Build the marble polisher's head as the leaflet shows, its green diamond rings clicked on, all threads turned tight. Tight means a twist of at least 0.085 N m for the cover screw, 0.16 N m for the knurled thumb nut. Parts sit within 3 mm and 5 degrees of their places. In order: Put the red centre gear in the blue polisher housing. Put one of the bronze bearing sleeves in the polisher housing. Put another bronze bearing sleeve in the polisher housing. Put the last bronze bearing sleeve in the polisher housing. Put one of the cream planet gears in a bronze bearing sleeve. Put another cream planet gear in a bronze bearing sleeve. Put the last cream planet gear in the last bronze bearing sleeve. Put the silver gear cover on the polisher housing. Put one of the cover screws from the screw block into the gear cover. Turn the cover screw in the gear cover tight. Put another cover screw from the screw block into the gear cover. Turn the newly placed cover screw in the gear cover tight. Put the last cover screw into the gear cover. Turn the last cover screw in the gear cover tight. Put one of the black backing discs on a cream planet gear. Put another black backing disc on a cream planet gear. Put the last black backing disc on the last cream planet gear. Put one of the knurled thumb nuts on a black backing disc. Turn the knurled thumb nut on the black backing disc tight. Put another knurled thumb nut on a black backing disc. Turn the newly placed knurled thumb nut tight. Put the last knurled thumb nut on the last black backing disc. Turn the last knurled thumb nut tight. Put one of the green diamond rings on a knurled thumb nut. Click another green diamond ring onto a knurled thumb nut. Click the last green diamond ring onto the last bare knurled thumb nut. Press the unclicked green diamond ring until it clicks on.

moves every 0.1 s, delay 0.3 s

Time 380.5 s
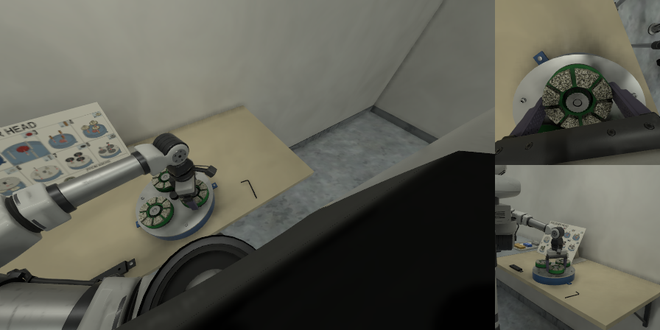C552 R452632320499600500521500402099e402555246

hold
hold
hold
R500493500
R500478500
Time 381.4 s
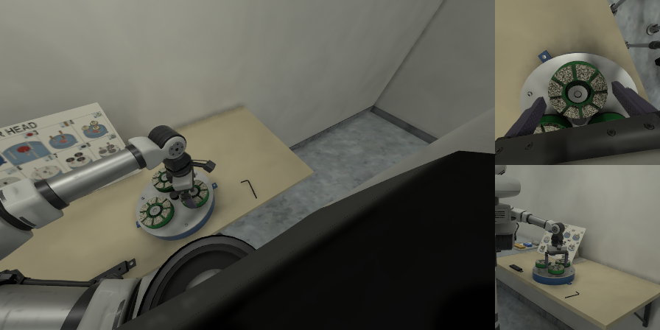C552 R451624320499600500521500402110e402553246

R499474500
R499484500
R500491500
hold
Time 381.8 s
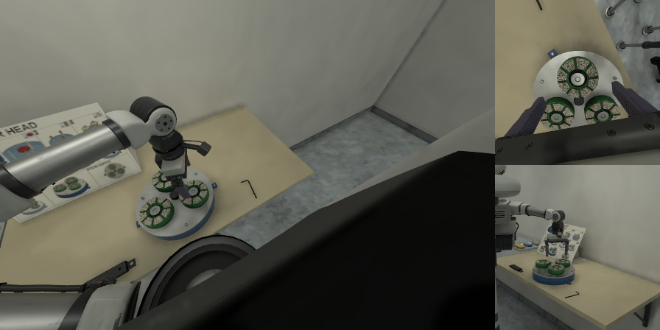C552 R452606321499600500521500402110e405545243

hold
hold
hold
hold
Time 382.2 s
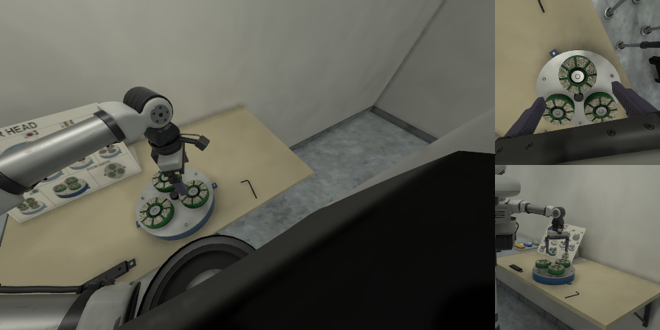C552 R452603320500600500521500402110e405543242

hold
hold
hold
hold
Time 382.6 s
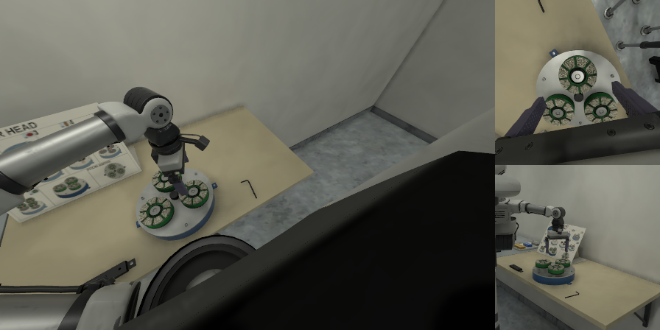C552 R452603320500600500521500402110e405543242

hold
hold
hold
hold
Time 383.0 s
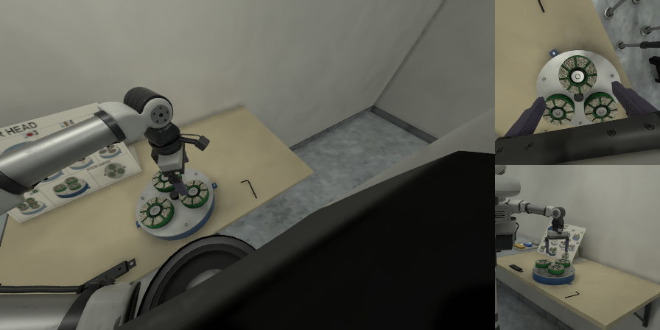C552 R452603320500600500521500402110e405543242

done
